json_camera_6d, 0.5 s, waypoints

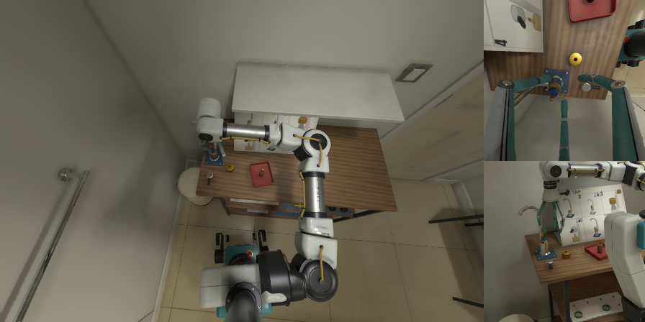R -114 -51 898, 0 40 92, -50 79 -35, 65, tips 0 -39 199, 33 20 199, -34 20 199. Camera 947, 0 -41 -91
{"arm": {"position": [-0.114, -0.051, 0.898], "rotation": [0.867, 0.458, -0.196, -0.498, 0.793, -0.350], "gripper": 0.065, "thumb": [0.000, -0.039, 0.199], "index": [0.033, 0.020, 0.199], "middle": [-0.034, 0.020, 0.199]}}

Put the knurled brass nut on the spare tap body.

{"arm": {"position": [-0.065, 0.009, 0.942], "rotation": [0.942, 0.305, -0.139, -0.335, 0.858, -0.390], "gripper": 0.065, "thumb": [0.000, -0.039, 0.199], "index": [0.034, 0.020, 0.200], "middle": [-0.034, 0.020, 0.199]}}
